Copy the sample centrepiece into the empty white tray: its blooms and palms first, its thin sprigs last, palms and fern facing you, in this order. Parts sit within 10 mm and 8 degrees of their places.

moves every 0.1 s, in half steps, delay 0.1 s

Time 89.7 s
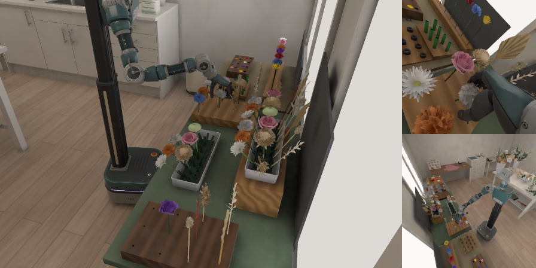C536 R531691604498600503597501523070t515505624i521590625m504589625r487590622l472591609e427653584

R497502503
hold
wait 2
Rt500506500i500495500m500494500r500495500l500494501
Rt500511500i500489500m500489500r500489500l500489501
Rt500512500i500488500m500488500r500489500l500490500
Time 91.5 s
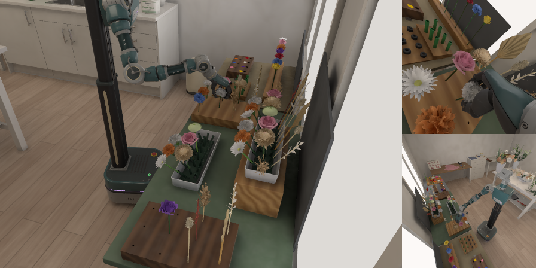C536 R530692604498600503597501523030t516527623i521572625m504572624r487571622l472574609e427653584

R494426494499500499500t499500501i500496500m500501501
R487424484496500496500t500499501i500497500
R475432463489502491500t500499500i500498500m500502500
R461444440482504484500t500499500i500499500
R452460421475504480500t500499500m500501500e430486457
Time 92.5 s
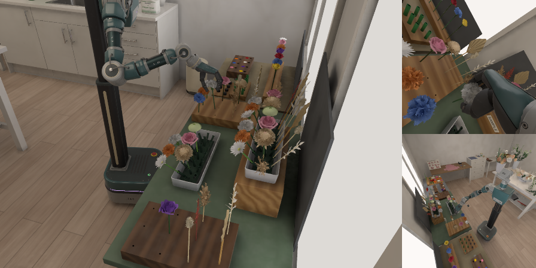C536 R518669579518596479597486520033t515522624i521571625m504570625r487566622l472568609e406646569

R420544450473506476500m500501500
R413548463472506477500
R418546474476506481500
R429538483485504487500t499500500
R448528487490502493500
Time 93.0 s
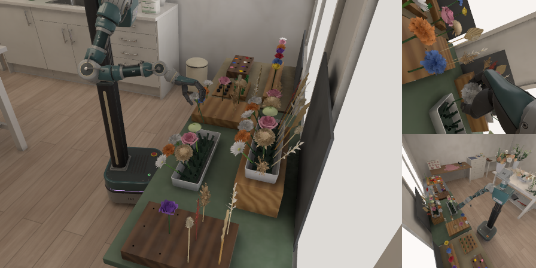C536 R498679563536581454593470520034t515522624i521571625m504571625r487566622l472567609e376648580

R466520494
R482512498t500501500
hold
R499500501
hold
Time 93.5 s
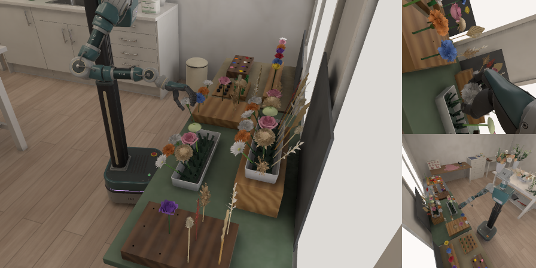C536 R489684560538578450593468521035t514521624i521571625m504571625r487566622l472567609e367648585

hold
hold
hold
R503500503
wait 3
R503512494506498500500t501501500
R504522487510498501500
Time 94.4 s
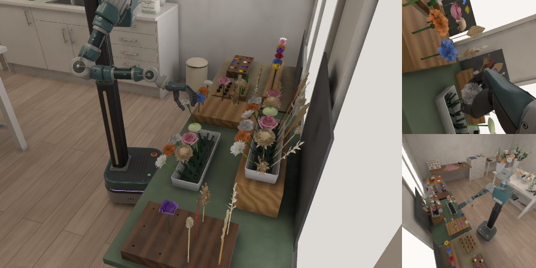C536 R490684560538578450593468521035t514521624i521571625m504571625r487566622l472567609e368648585

R504522487508498503500
R504512493
R506506497
R507506496
R510508490
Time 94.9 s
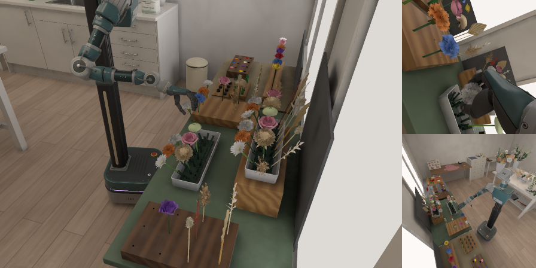C536 R491688558537581455593468520035t515521624i521571625m504571625r487566622l472567609e369646580

R513510487
R514516486
R513524485
R511528486t500501500
R510526487
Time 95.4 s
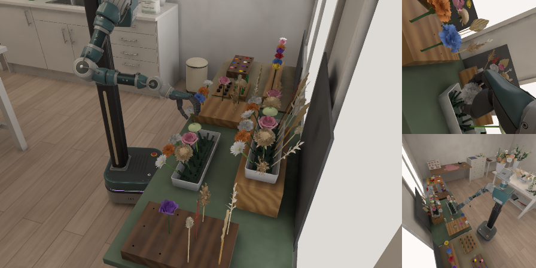C536 R494693554537581455593469520035t515521624i521571625m504571625r487566622l472567609e373646578

R506518492
R501510496
R500504500
hold
hold
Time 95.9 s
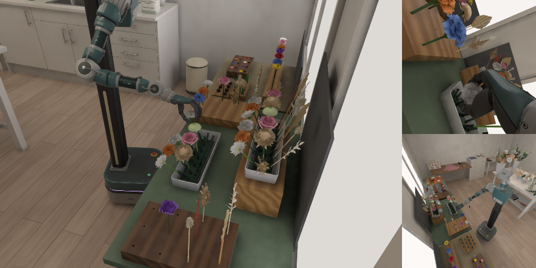C536 R495696552537581455593469520035t515521624i521571625m504571625r487565622l472567609e376647578

R499500501
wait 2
Rt499500500i500499500
Rt500499500i500501500m500501500r500501500l500501500
Rt500498500i500502500m500502500r500502500l500502500
Rt500497500i500503500m500503500r500503500l500503500
Rt500497500i500503500m500504500r500504500l500504500
